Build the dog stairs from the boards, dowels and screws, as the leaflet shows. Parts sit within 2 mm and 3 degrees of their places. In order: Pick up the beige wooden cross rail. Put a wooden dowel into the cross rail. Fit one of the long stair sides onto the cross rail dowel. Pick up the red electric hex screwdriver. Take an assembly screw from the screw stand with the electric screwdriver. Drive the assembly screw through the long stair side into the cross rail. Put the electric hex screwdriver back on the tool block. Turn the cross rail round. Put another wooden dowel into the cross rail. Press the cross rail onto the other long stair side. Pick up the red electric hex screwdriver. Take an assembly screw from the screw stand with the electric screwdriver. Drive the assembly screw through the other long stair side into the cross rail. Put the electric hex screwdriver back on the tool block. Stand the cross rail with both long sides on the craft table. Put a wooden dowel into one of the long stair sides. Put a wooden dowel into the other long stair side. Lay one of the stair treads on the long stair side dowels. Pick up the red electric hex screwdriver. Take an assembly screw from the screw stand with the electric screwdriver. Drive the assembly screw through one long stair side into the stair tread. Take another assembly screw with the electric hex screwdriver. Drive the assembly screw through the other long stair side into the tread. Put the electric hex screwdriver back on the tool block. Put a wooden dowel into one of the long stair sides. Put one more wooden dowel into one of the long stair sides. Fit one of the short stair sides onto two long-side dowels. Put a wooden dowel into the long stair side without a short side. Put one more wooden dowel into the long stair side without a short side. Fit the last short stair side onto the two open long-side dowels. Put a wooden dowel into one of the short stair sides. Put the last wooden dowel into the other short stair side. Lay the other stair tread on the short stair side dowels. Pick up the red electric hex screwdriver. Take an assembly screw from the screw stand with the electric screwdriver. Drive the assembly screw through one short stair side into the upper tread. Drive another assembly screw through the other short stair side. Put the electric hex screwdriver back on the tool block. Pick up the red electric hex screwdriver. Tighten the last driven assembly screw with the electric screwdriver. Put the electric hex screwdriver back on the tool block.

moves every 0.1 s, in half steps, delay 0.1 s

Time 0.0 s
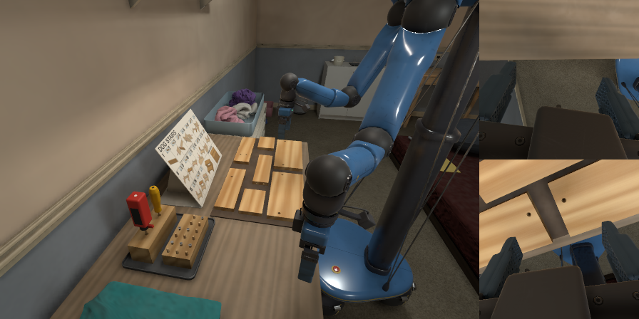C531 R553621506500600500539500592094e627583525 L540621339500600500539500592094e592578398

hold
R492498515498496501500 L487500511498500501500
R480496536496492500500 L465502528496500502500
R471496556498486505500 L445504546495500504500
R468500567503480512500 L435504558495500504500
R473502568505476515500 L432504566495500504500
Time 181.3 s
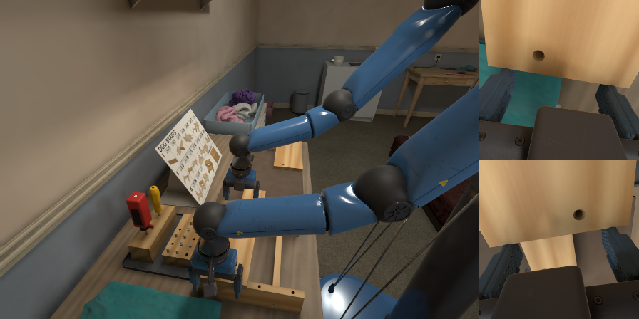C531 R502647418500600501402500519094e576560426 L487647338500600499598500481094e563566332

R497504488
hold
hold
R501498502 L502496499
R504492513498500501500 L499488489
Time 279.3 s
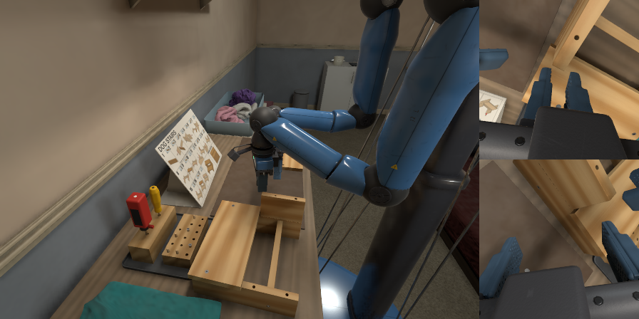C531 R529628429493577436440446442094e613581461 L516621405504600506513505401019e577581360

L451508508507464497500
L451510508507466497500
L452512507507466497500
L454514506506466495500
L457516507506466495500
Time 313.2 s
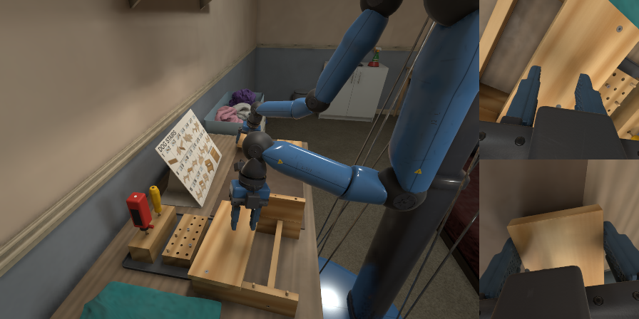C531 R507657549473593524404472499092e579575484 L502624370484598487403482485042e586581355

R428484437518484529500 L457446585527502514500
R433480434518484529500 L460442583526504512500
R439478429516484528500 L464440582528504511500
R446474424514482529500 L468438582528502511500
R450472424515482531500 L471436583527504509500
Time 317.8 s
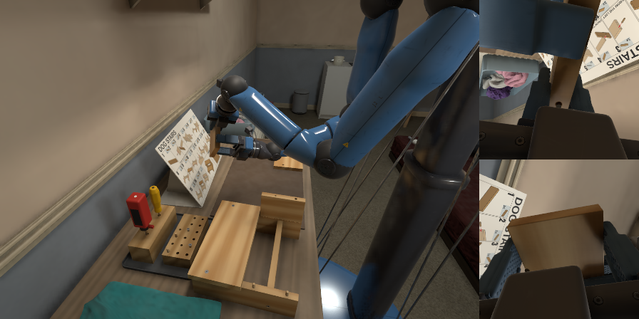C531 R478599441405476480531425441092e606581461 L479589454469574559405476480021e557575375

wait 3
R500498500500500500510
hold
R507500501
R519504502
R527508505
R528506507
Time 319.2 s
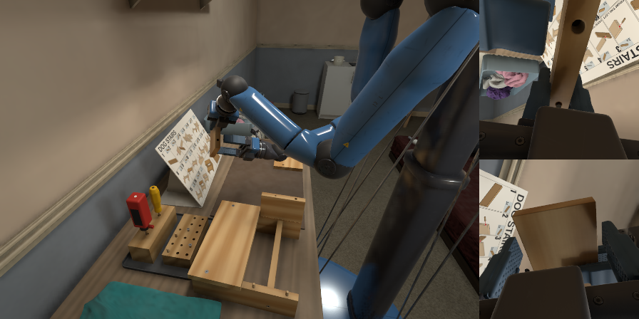C531 R483601443405476480531425441094e611581462 L479589454469574559405476480021e557575375

R522504496504498503500 L496502469497494495500
R544508490509494505500 L493508435497488490500
R545506469515488508500 L493516410496482487500
R532498451521484512500 L494522399492480484500
R528498442525480515500 L495526393491478482500
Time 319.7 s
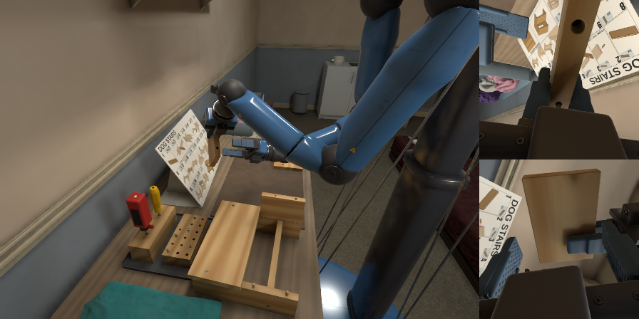C531 R492602436408473470540434436094e616581463 L477593436470579553406484470021e559577369

R526498443527478514500 L500530394491476482500
R525498446527480514500 L503534394490476483500
R528498447527480514500 L507534395490474483500
R529500449526480512500 L512534396490472483500
R529500449526480512500 L514536396488472484500
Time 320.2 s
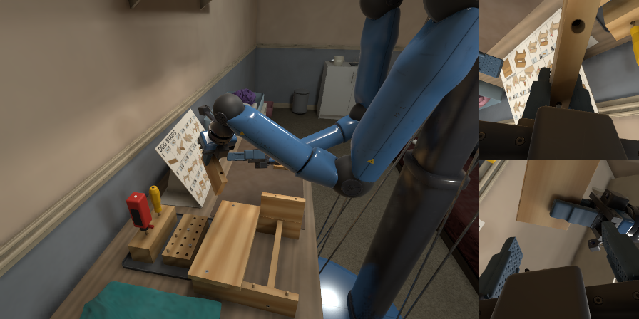C531 R498602423419472449558455432094e616581463 L478601410472587540413495451021e564579363

R529500449525480515500 L516536395488472484500
R527500449525480515500 L521536395488472484500
R527502449527480514500 L523534396488470484500
R527502449527480514500 L529534398488468484500
R528502451525478515500 L534532399488468484500
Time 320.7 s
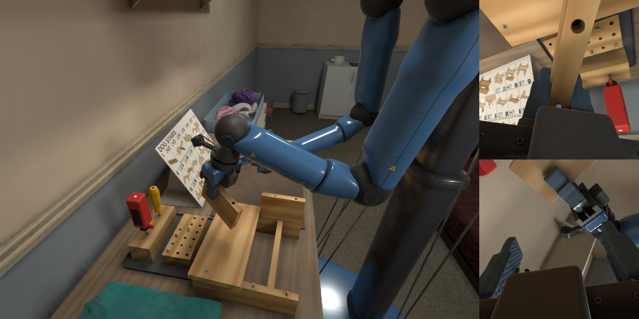C531 R506602409433478429575481436094e616581463 L484610382477594524429501429021e571581357

R526502452525478515500 L541532400488468484500
R527504454525480515500 L546532402488468484500
R529506453525480515500 L551532407488468484500
R527506454525480515500 L559530414488468484500
R525506455525480515500 L568530419490470483500
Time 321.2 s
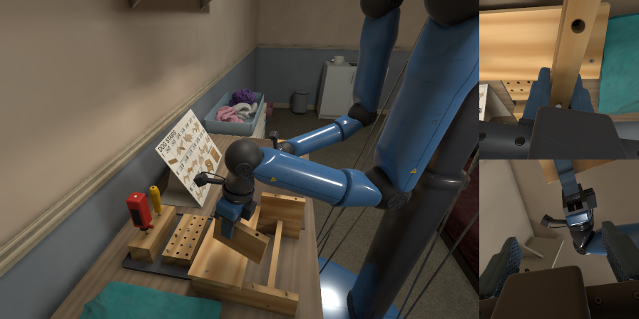C531 R514603394453490412587508452094e614581464 L498620353488599508457502410021e582581355

R528506456525478515500 L574532427490470483500
R528506456525478515500 L573534439490474483500
R528508456525478515500 L551536462494482487500
R528508456523478516500 L527536483497490493500
R526510457522478514500 L510524493
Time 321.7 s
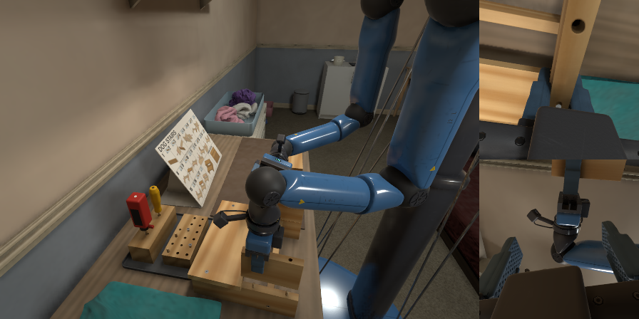C531 R521605383471504405592528473094e611581464 L512628340499600501475501403021e590581357

R526512457522478514500
R528510458523476516500
R527510460522478514500
R524510466519482511500
R519508475515486508500
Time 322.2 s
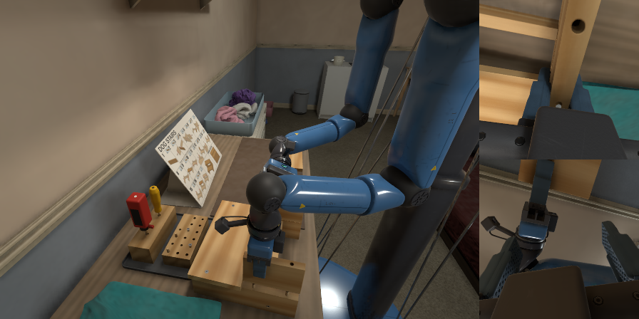C531 R528608372489521403590543499094e606581462 L513631340500600500476500403021e591581357

R510504489509492505500
R503500496
hold
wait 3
R501500502
L500498500
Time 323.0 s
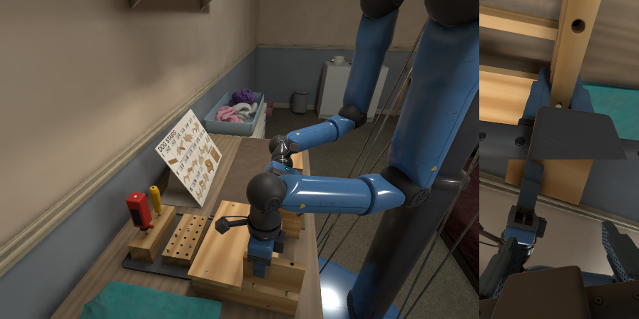C531 R530609369493526404589546506094e605581461 L513631340500600500476500403021e591581357

hold
hold
L500508500
L498518501499502498500
L498520501
L500514500
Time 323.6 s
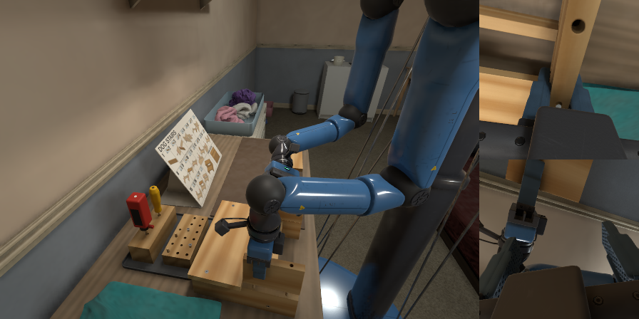C531 R530609369493526404589546506094e605581461 L513633340500600500475500403021e590581357

L500512500
L500510500
L500506500
hold
hold
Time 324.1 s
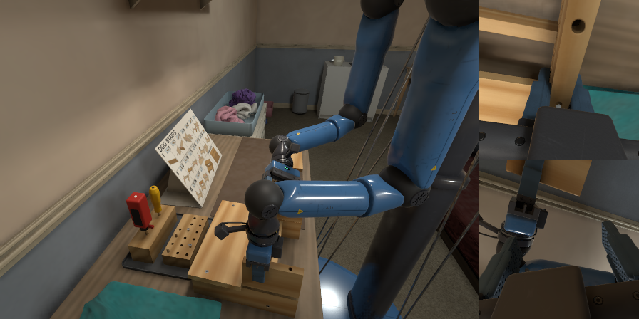C531 R530609369493526404589546506094e605581461 L513635340500600500475500403021e590581357

L500512500
L500518500
L500522500
L500524500
L500514500
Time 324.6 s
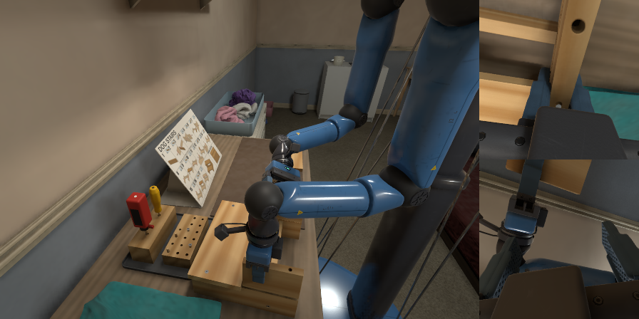C531 R530609370493526404588546506094e605581461 L513636340500600500475500403021e590581357

L500506500500500500510
L500504500
hold
L501504502500500500500
hold
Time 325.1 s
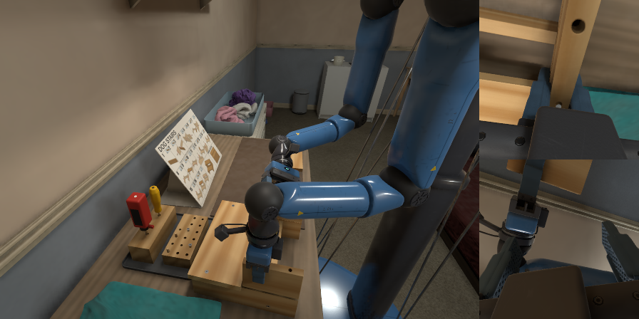C531 R530609369493526404589546506094e605581461 L512636340500600500475500403024e590581357

L500500500
L504500498
L515504495
L528510493
L522520496
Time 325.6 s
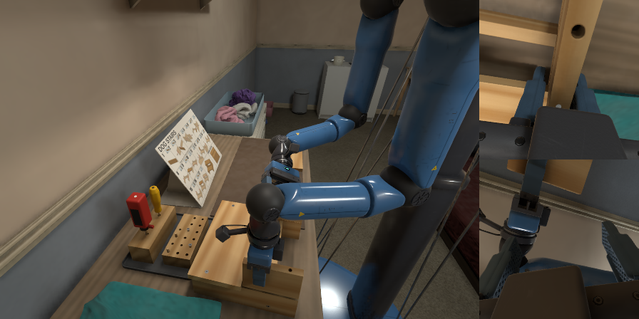C531 R530609369493526404589546506094e605581461 L514637339501600500475500403031e592581357

L511528499
L504534498
L502534499
L500536500
L500538500
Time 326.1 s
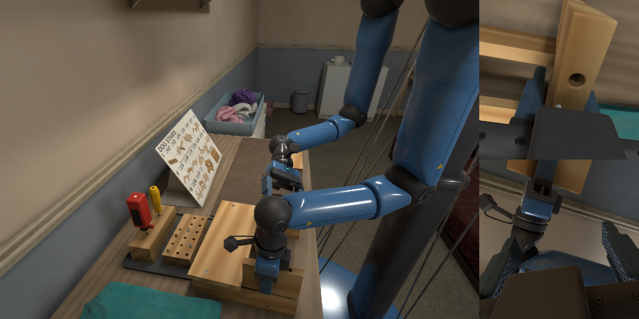C531 R530609369493526404589546506094e605581461 L517646339500600500475500403031e594581358

L500538500
L500552500
L500560500
L500562500
L491506495
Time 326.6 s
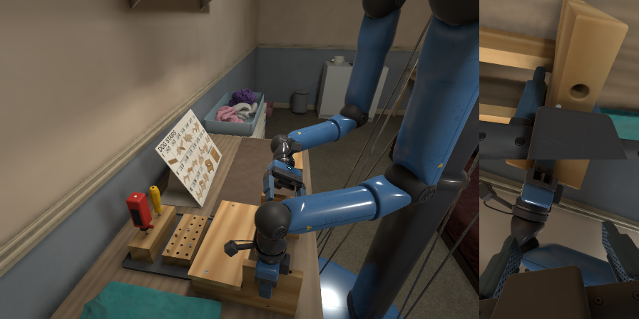C531 R531609370493526404588546506094e605581461 L517648339500600500475500403031e593581358

hold
hold
hold
R500500500
L500502500
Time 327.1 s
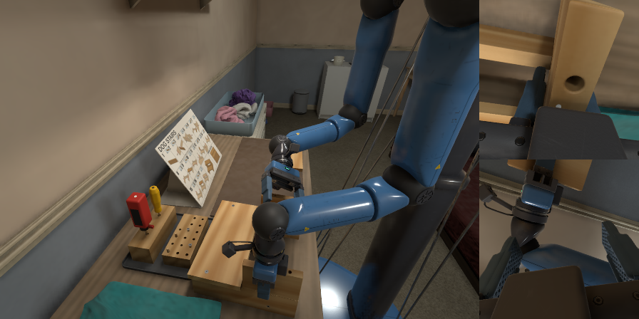C531 R530609369493526404589546506094e605581461 L516648338500600500475500403031e593581358

L504488503
L506470504
L504472505
hold
hold
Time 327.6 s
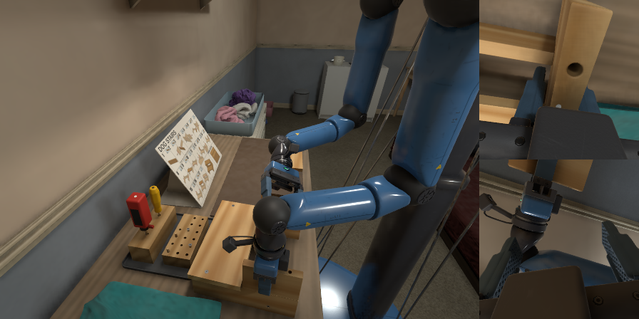C531 R530609369493526404589546506094e605581461 L517644339500600500475500403031e594581358

hold
hold
hold
hold
L500502500
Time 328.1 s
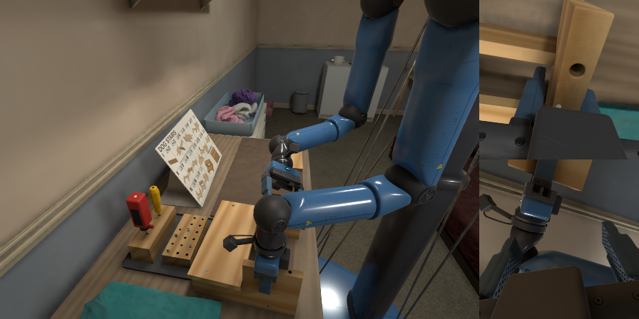C531 R530609369493526404589546506094e605581461 L517644339500600500475500403031e594581358

hold
L500500500
hold
hold
R500504527504502503500 L500468500
R501508553504506505500 L500436500
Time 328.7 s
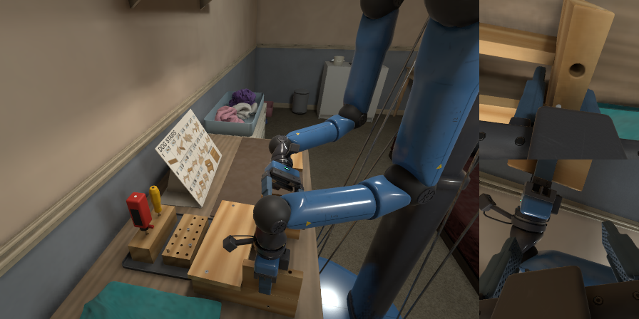C531 R530609369493526404589546506094e605581461 L517644339500600500475500403031e594581358

R504514560504508505500 L500418500
R505516553505508506500 L498416501499502498488
R504510531 L480432501496512500500
R500502509503502501500 L462454498493524499500
L450474497490532498500
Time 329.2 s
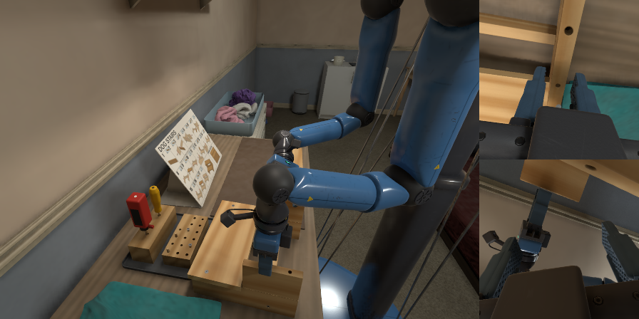C531 R531612382486530406587550503094e613581464 L515624339500600498471498404031e591581357

L447488501491536500500
L449494505491536500500
L451494508491536500500
L452496512491536500500
L455502513491536500500
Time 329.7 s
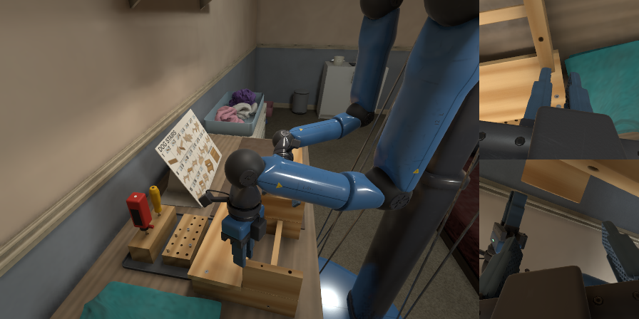C531 R530612382486531406587549503094e613581464 L501620340499599490442491419019e579581355

L454506515491536500500
L454508515491536500500
L458510518491536500500
L458510518490534503500
L459512520491534500500
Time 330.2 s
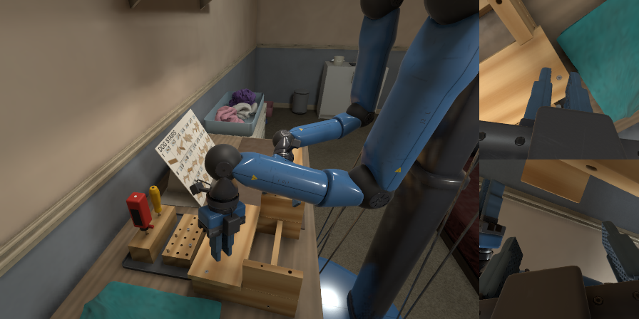C531 R530612382486531406587550503094e613581464 L488622344494598481416485448019e569580356

L459514522491536500500
L459516522491536500500
L459516522489536501500
L462518523488536499500
L462518523490534498500
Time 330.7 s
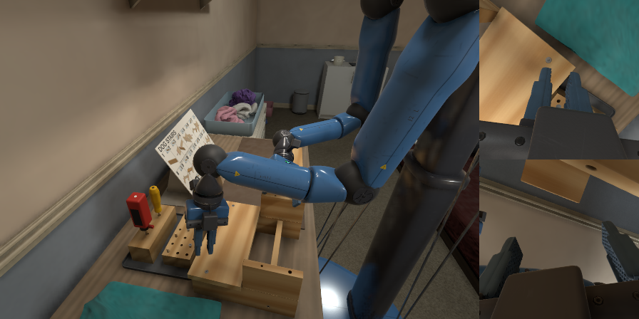C531 R530612382486531406587550503094e613581464 L477626349488596476404482477019e564579357

L463516524491534500500
L463516524489536501500
L465518524488536499500
L463516524488534499500
L464514526488534499500
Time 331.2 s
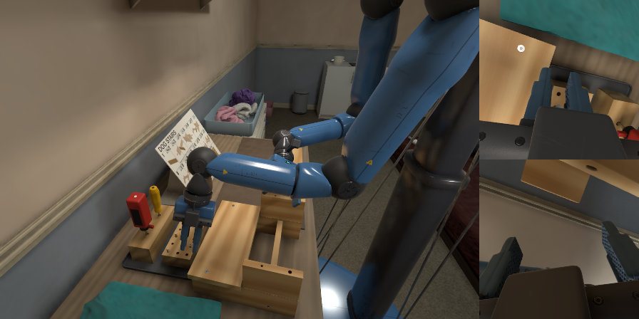C531 R530612382486531406587550503094e613581464 L467631356480594471402483512019e557577360

L464514526488536499500
L464514526488536499500
L464512526488534499500
L466512527488534497500
L466510525488534497500
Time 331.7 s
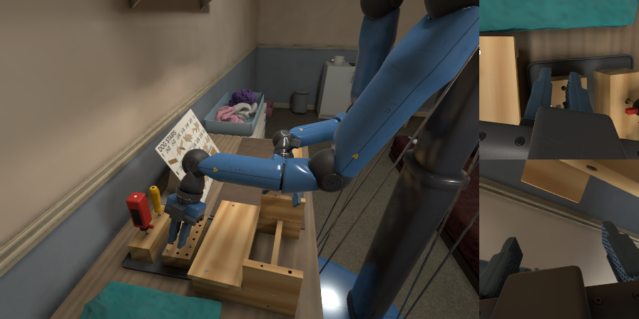C531 R530612382486531406587550503094e613581464 L456636364471590468413489548019e549574364

L466510527488534499500
L466512527488534499500
L470520525488534497500
L474528524489530496500
L483540515493518499500
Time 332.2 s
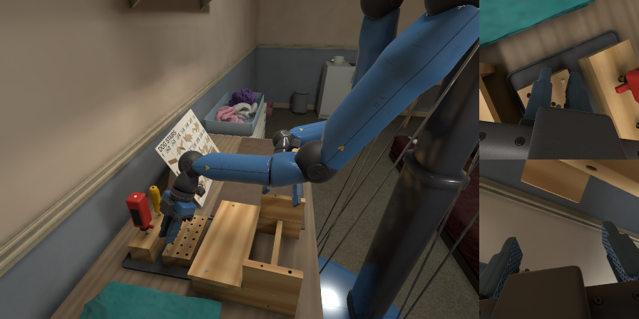C531 R530612382486531406587550503094e613581464 L447639370463587468431497572019e544571367

L492546506498508501500
L498530501500504500500
L500510500
hold
hold
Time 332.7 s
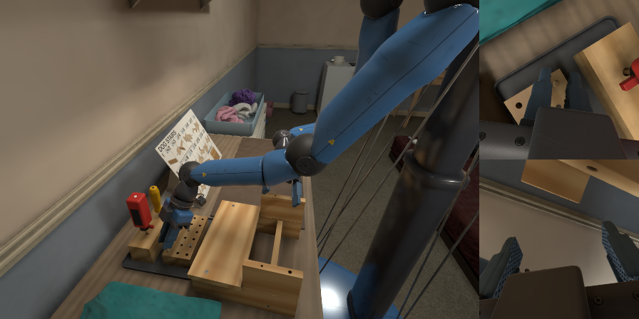C531 R530612382486531406587550503094e613581464 L445648372461587468438501578019e539569369

hold
hold
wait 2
L502498499
hold
hold
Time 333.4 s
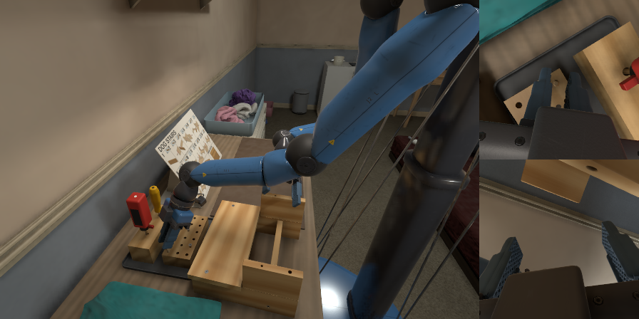C531 R530612382486531406587550503094e613581464 L445648372461587469438500578019e539569369

hold
L501516502
L501530502
L501530502
L502522499
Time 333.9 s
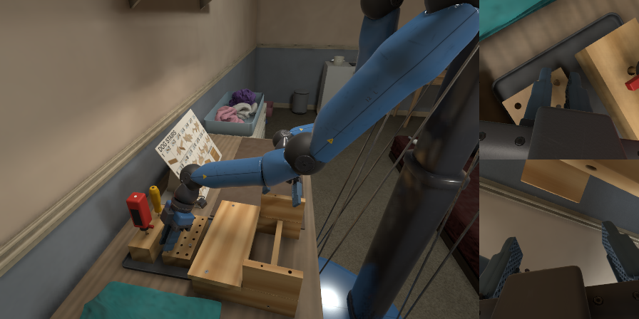C531 R530612382486531406587550503094e613581464 L445651373461587469438500578019e538568370

L500510500
hold
hold
L502500499500500500480
hold
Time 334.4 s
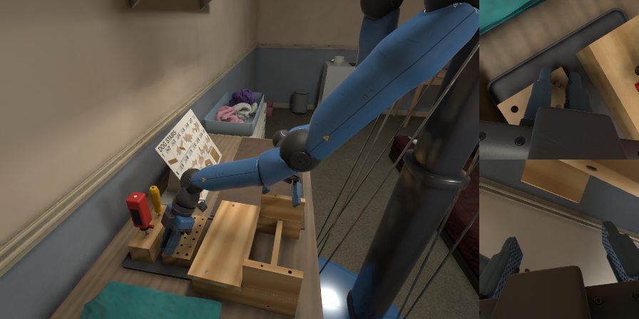C531 R530612382486531406587550503094e613581464 L445654373461587469438500578019e536567370

hold
hold
hold
hold
hold
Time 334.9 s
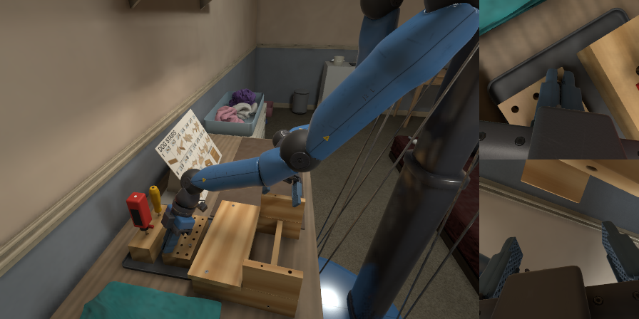C531 R530612382486531406587550503094e613581464 L445654373461587469438501578006e536567370

hold
L500478500
L501456497500498500500
L513450485501494502500
L528454471500490504500
R502500499 L550456452498484505500
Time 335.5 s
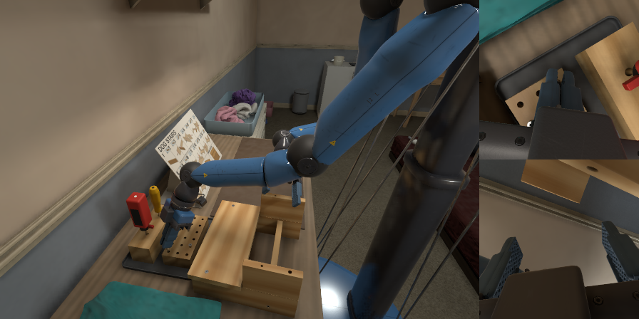C531 R530612382486531406587549503094e613581464 L447646371461586468436499577006e545572367

L565456436498480505500
L574456431499478507500
L574452433499478507500
L575448440499480507500
L575446444499480507500
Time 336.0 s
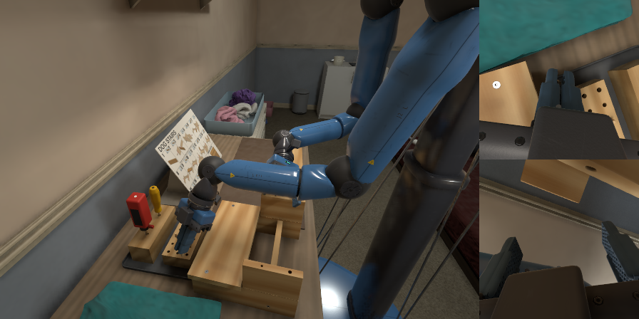C531 R530613382486531406587550503094e613581464 L465633354462584461423495564006e568580359

L580446449498480505500
L583446451500480504500
L586450457500482504500
L592454460501482502500
L597462467501482497500
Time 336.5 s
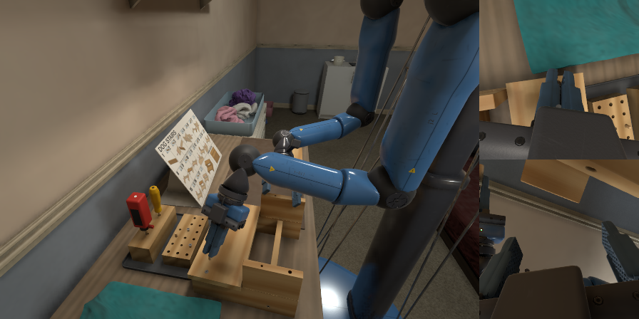C531 R530613382486531406587550503094e613581464 L485619342464583456415490551006e584581355

L601468474500482496500
L605476478501482493500
L608482484502484490500
L608490488501484488500
L600500492500486487500
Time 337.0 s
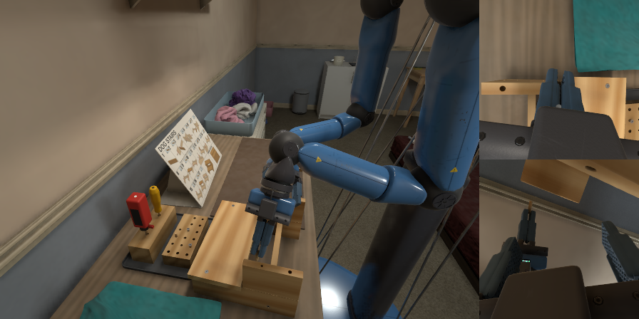C531 R530613382486531406587550503094e613581464 L516611336477585453407494536006e609578352

L570522493501492488500
L536536496501496493500
L513526498
hold
hold
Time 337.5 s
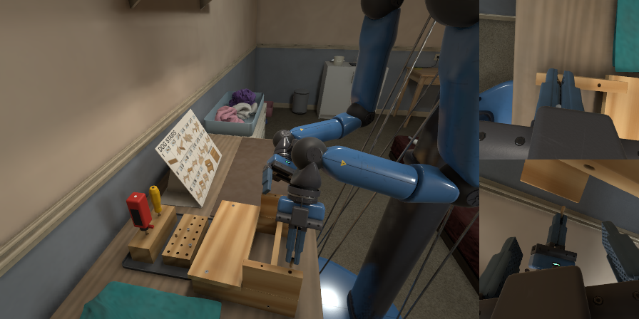C531 R531612382486531406587550503094e613581464 L529616334485587452405500530006e616575350

hold
L500512500
L499524498
L499522498
L499514498
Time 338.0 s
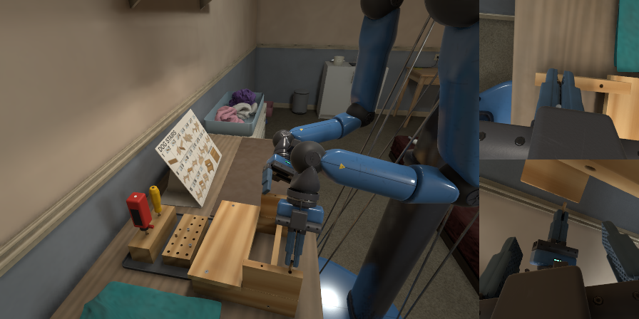C531 R531612382486531406587550503094e613581464 L529619334485587452405500530006e616575351

L500510500
L500508500
L500506500
L500504500502500499500
hold
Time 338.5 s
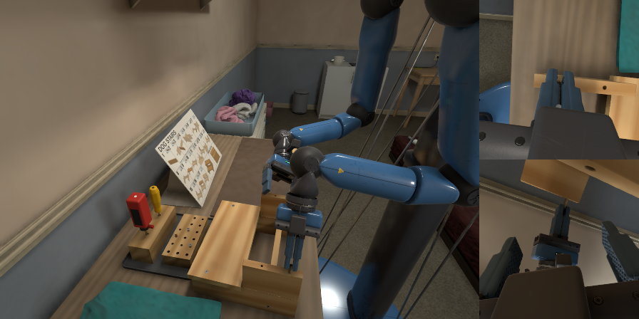C531 R531612382486531406587550503094e613581464 L529621334485586452405500530006e616575351

hold
L500514500
L500522500
L500524500
L502524499
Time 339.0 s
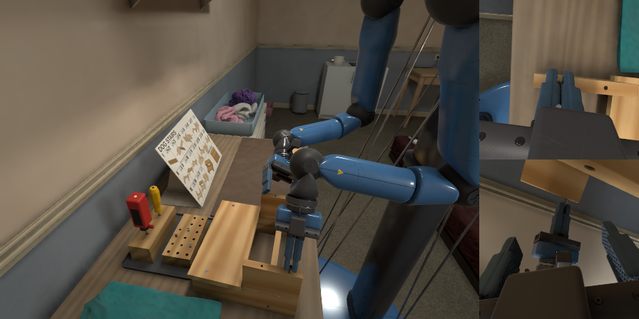C531 R531612382486531406587550503094e613581464 L529622334485586452405500530006e616575351

L502512499
L502502499503500496514
L502498499
hold
hold
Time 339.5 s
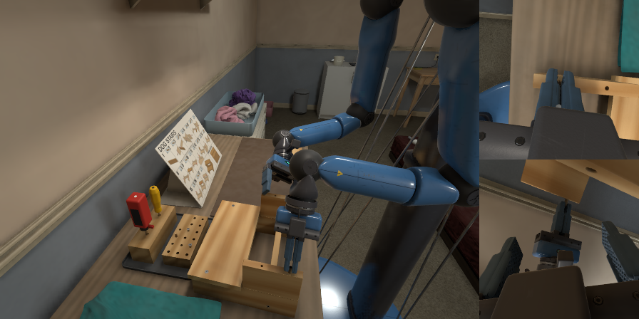C531 R530613382486531406587549503094e613581464 L529623334485587452405501530006e617575351

hold
hold
L498498501
L498482501
L496468500
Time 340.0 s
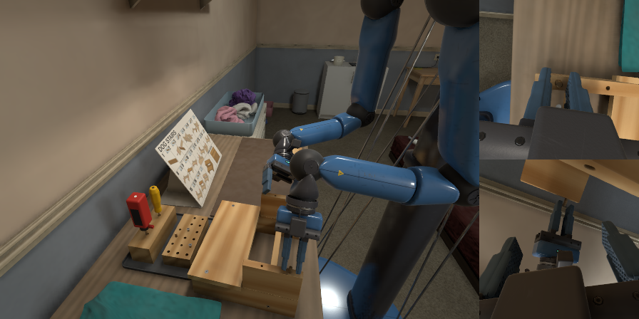C531 R530612382486531406587550503094e613581464 L529622334486587453405501530020e616575351

L487476500
L478494500499500503500
L484514499
L493526499
L498530501
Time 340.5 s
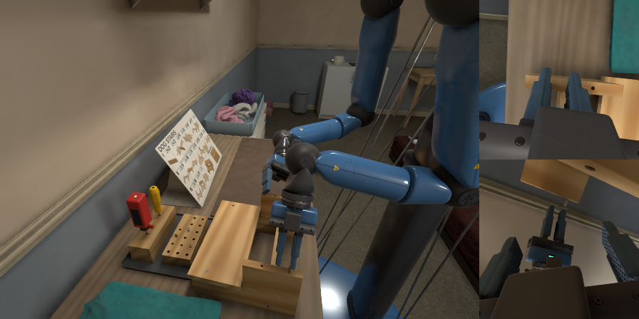C531 R530612382486531406587550503094e613581464 L525620334485587452405500530020e613576351

L500534500
L500544500
L500544500
L498524496
L497500495504500498500
